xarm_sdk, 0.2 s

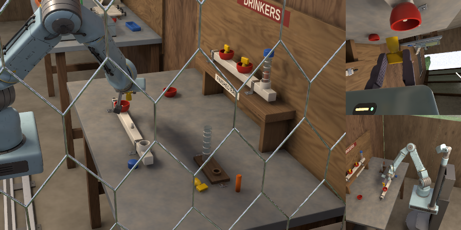R 499 74 128, 21 73 -65, -97 26 -2, 31. Base. Camera 151 -1421 787, 30 84 -44, 94 -33 1
arm.set_servo_cartesian([498.6, 74.3, 127.9, -178.6, 49.7, -104.1])
arm.set_gripper_position(365)
base.move(0.0, 0.0, 0.0)

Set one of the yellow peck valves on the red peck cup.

arm.set_servo_cartesian([479.7, 83.8, 123.8, -178.3, 56.2, -98.7])
arm.set_gripper_position(296)
base.move(0.0, 0.2, 0.0)
